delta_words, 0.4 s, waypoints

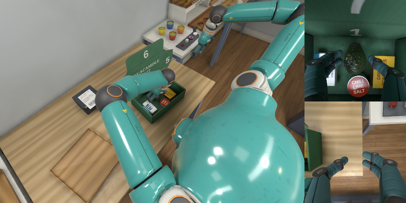R 253 573 720, -14 98 12, 64 0 77, 34, tips 0 -26 145, 12 25 146, -12 25 147. L 9 708 519, -22 94 26, 75 -1 67, 62, tips 0 40 145, 12 -39 147, -12 -40 147. Base. Camera 1564, -1 83 56, 100 1 0

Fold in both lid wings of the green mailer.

R right 0 open 1t500500500i500500500m500501500 L up 39 open 1t500501500i500499500m500501500 B500500500
